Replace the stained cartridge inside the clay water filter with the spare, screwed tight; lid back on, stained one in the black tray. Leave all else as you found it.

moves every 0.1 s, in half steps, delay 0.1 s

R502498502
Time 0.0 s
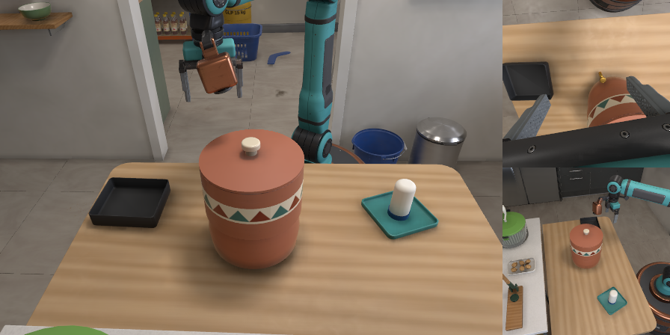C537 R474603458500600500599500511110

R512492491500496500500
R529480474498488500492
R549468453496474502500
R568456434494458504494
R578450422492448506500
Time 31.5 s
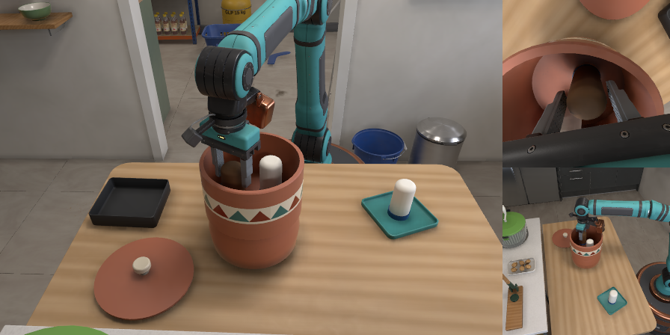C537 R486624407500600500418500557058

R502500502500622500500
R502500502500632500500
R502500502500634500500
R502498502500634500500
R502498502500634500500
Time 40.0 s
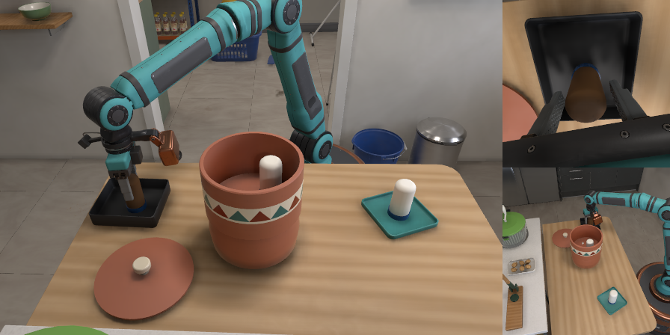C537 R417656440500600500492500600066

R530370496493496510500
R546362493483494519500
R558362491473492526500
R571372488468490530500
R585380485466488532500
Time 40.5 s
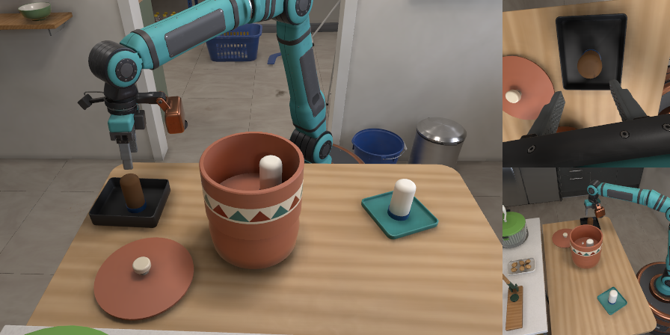C537 R424630439491599491489508599066

R601394484469486528500
R615410484473482524500
R627430485483480515500
R637448486490478507500
R646468488498476502500
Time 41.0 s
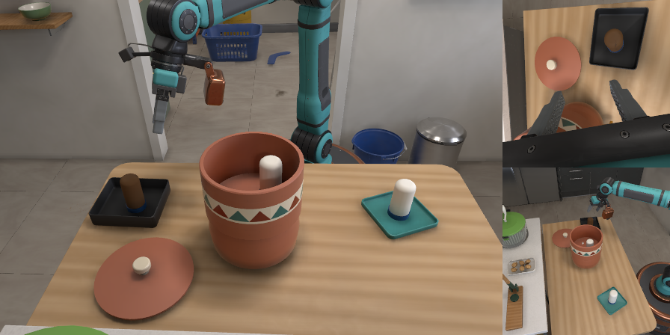C537 R446608435474591468474525593066

R650482488500476500500
R652492488500474500500
R654494489500474498500
R654498489502472498500
R654498487502470498500
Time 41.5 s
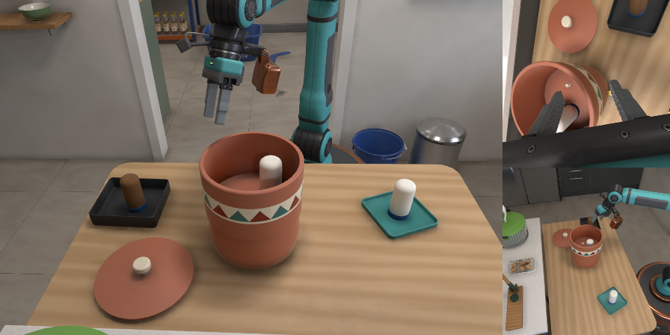C537 R479603433479590463457526586066

R652500488500470500500
R652500488500470500500
R654504489500470498500
R652510488502468498500
R652520488502468498500
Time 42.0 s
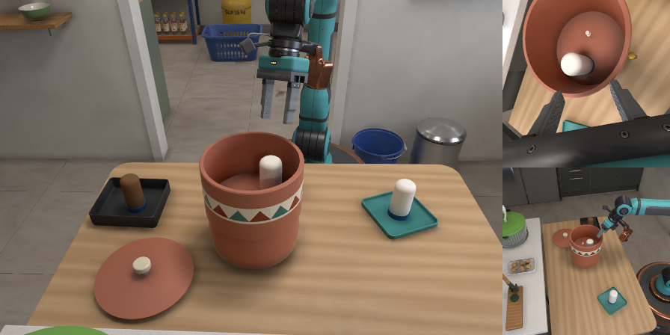C537 R513603430488591459439525575066

R650528488502468500497
R648536490504468500500
R644546492508468498500
R640560494522470497500
R636568496534470498500
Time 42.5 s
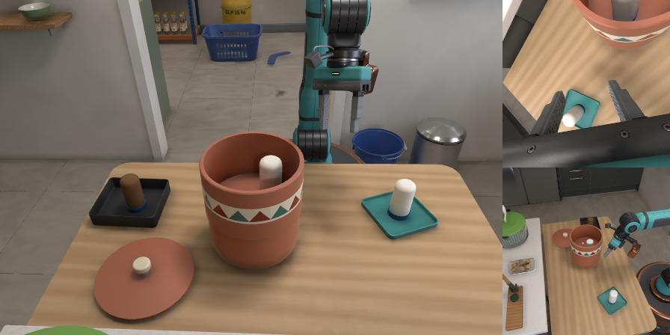C537 R546610428497592460423523559063

R630578499544472502500
R624584501546474503500
R618586503544476504500
R610586502538478504500
R584576501526484503500
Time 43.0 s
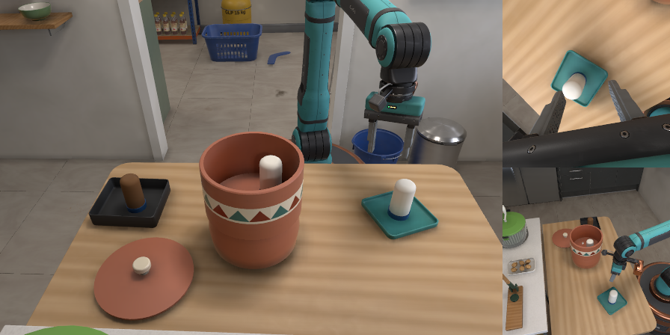C537 R574627428501599488412506546063

R554560501514490501500
R524536503506494500500
R510514501
R502502500
hold
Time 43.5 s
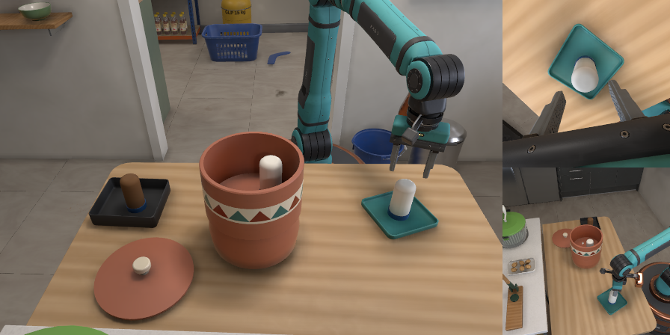C537 R586639428500600500408500539063

hold
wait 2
R498498500
hold
hold
R498498502
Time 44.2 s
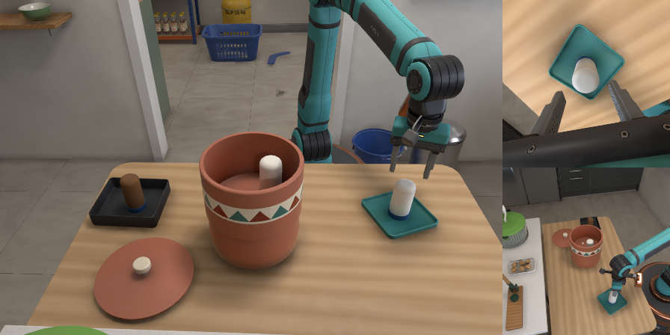C537 R586639428500600500408500539063

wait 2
R500518502
R500540502
R500562502
R500568502
R500564502
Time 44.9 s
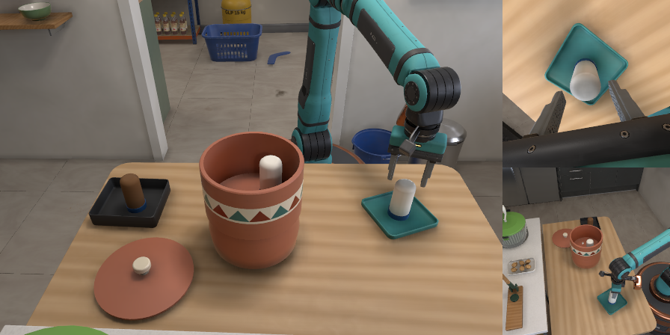C537 R586647428500600500408500539063

R500554502
R500534502
R500518502
hold
hold
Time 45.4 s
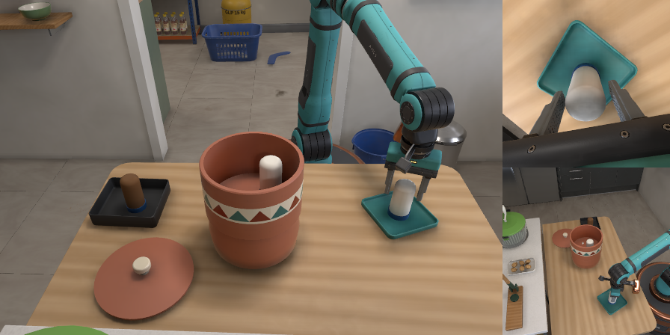C537 R586656428500600500408500539063

R500498502500500500460
R500498502500500500460
R500498502500500500460
R500498500500500500490
R500498500500500500490
R500498500500500500490
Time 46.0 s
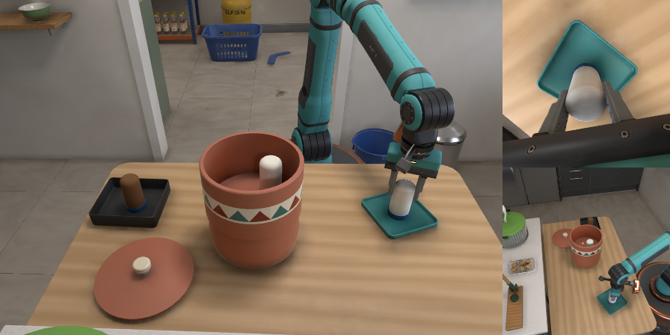C537 R586657428500600500408500539047

R498498502
hold
hold
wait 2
R494468500
R486436499500502500500
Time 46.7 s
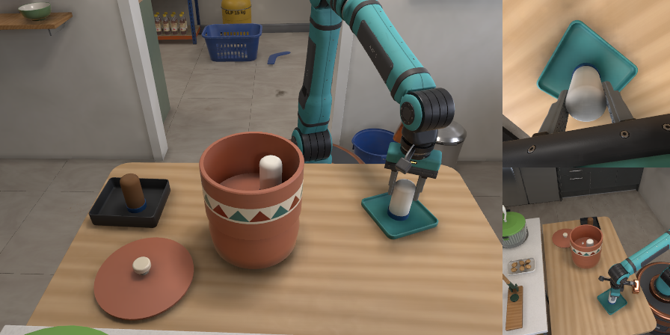C537 R586657428500600500408500539047

R464404494500508500500
R441392491500514500500
R423388488500516500500
R417388487500518500500
R417390487498518500500
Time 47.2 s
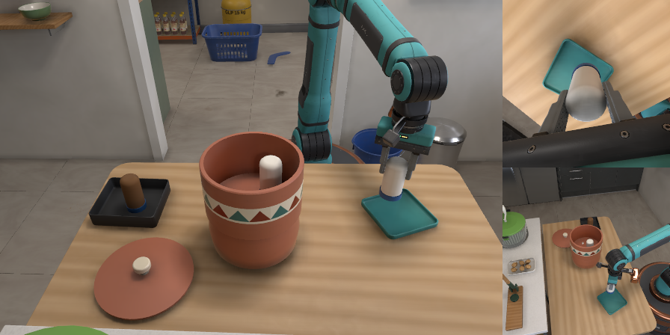C537 R576636425500600501411500546047

R419392486498518500500
R419390486500518502500
R419390486500518502500
R417392487500518502500
R415394487498518500500
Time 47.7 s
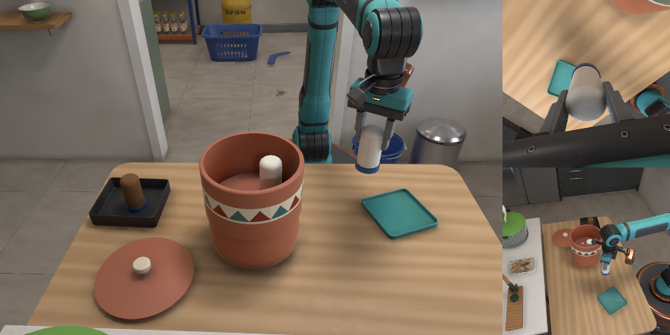C537 R558612422500600500418500558047

R409402485500520500500
R401414483500520500500
R389434480500522502500
R379452481500524502500
R371474479500526502500
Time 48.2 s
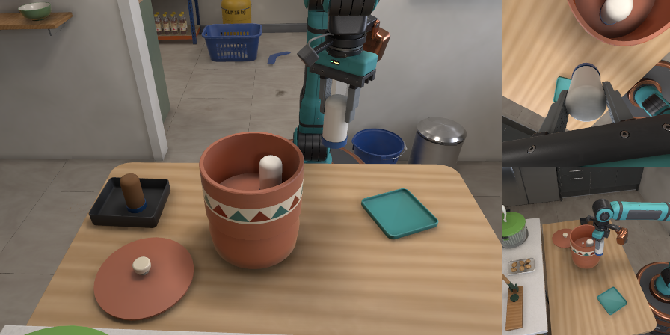C537 R536593417500600500428500570047

R369488477500524502500
R369498477498524502500
R369500477498524502500
R369504477500522500500
R375504479500520500500
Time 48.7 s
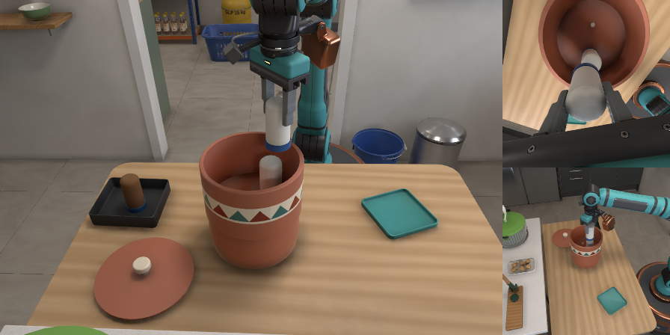C537 R506591412500600500443500582047

R395504482500516500500
R421500488500514502500
R456498494
hold
hold
